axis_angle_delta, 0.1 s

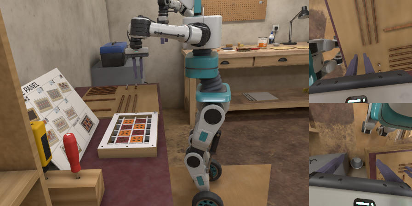R 310 -208 281, 0 0 -100, 0 100 0, 128. L 399 160 119, -1 0 -100, 98 20 -1, 22. Base. Camera -19 1447 450, 23 -91 -35, -97 -23 -5

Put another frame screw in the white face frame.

right position: 0.0 0.0 0.0; rotation: 0.90 0.43 -0.05 0.1
left position: 2.5 -5.0 0.1; rotation: -0.73 -0.68 -0.11 0.5
base: 0.0 0.0 0.0
